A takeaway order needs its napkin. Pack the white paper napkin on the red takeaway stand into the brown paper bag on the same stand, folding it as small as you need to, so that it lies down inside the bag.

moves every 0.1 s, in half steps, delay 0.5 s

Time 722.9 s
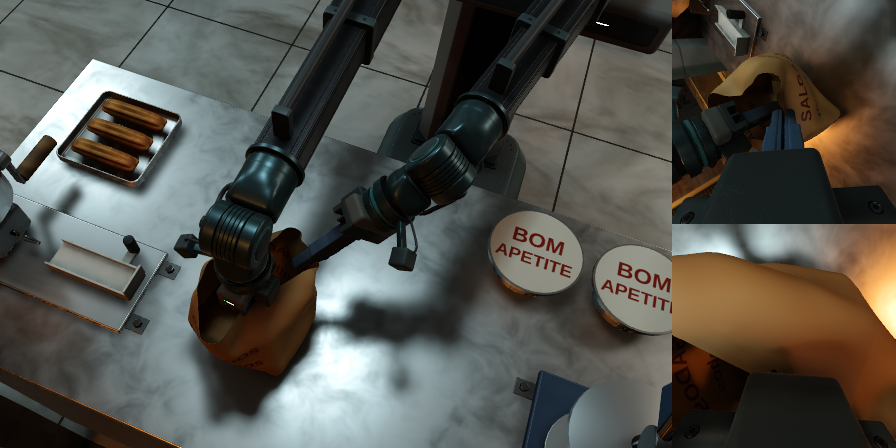C560 R477705326500600500453500412003e488642349 L493685337429568482566573518001e553642369

hold
hold
hold
R502496501500500500519
hold
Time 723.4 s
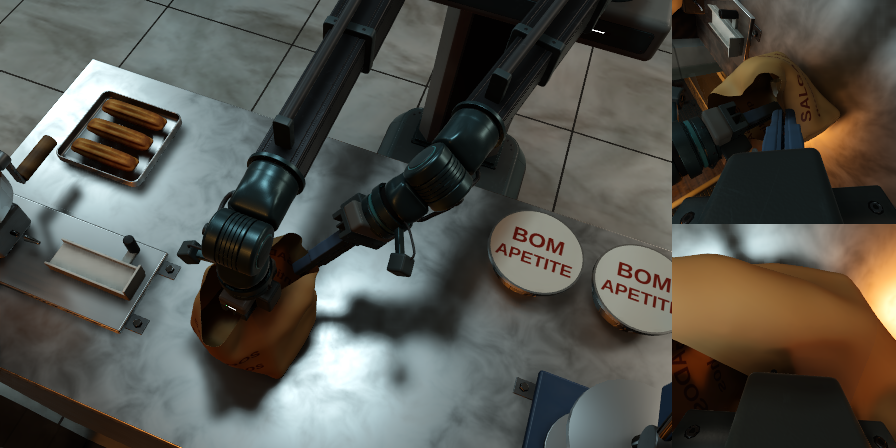C560 R477710326500600500453500412003e488647349 L493690337429568481566573518001e553647369

hold
hold
hold
R499496502
hold
hold
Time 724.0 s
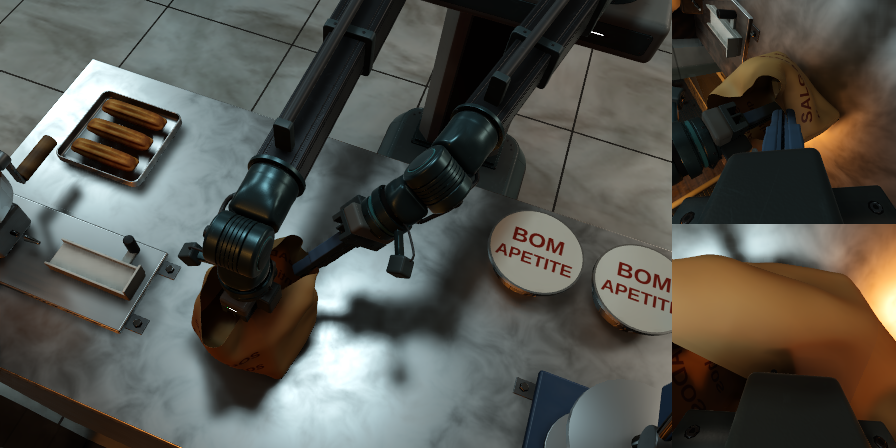C560 R477711326500600500453500412003e488648349 L493691337429568482566573518001e553648369

hold
hold
R502490501 L502490501
R502478501e499482497 L502478501e498482499
R502464501e499468497 L502464501e498468499
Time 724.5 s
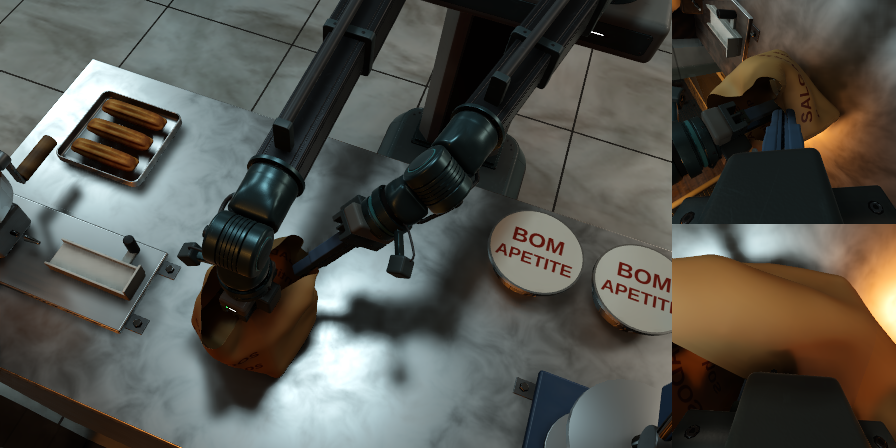C560 R477711326500600500453500412022e488648349 L493691337429568482566573518001e553648369

R502456501e499462497 L501458503e497462501
R502462501e498468499 L501464503e497468501
L502480501
hold
hold
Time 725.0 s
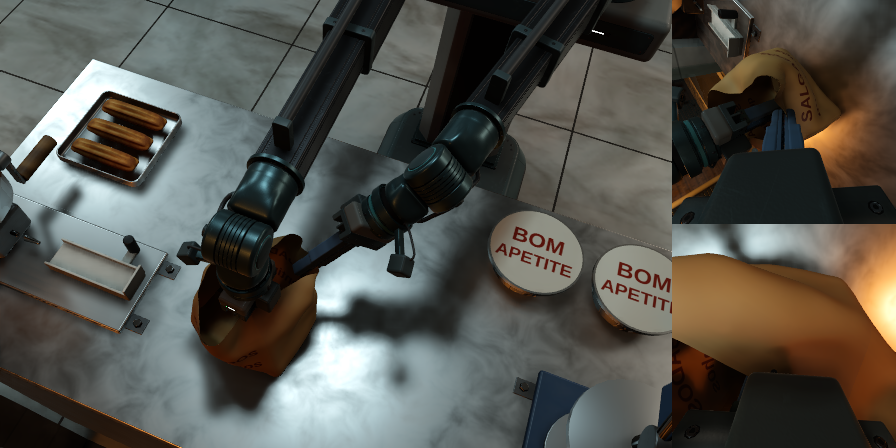C560 R476709326500600500453500412022e488646349 L493689337429568482566573518001e553646369

hold
L501494503
hold
hold
L502504501501500496500
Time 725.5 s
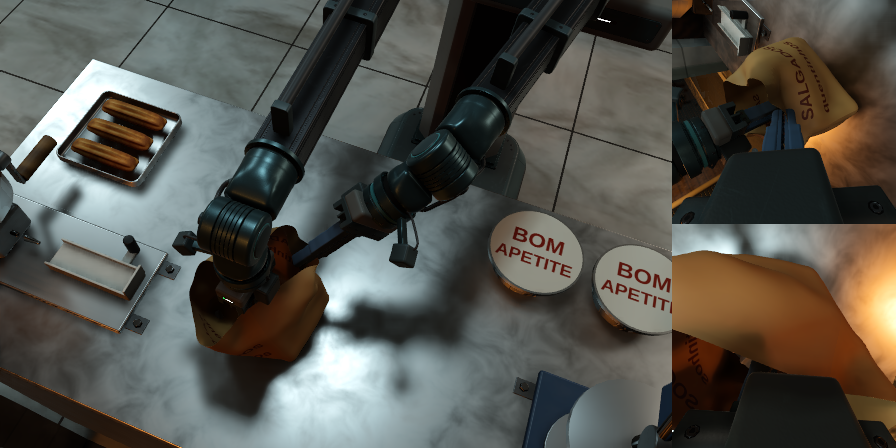C560 R477703326500600500453500412022e488640349 L493683337429568482566573518001e553640369

L502516501502498487500
L500526500504498481500
L500528500505500479500
L502518501504500483500
hold
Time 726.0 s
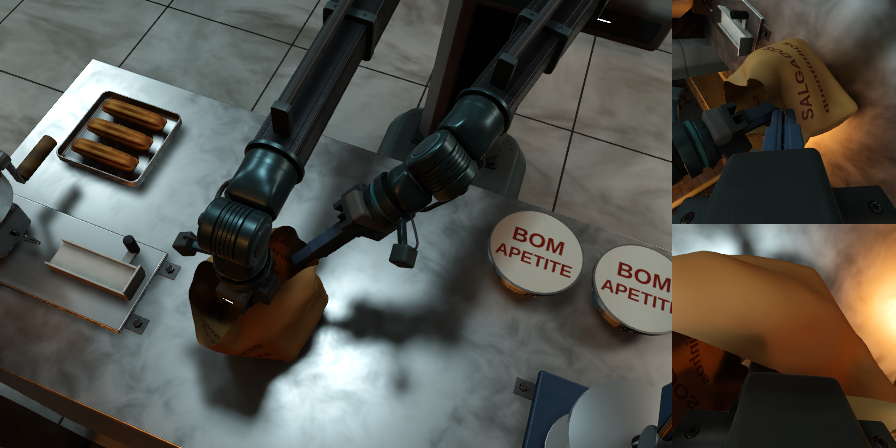C560 R477703326500600500453500412022e488640349 L493683337429568481566573518001e553640369

L502498504
hold
hold
hold
hold
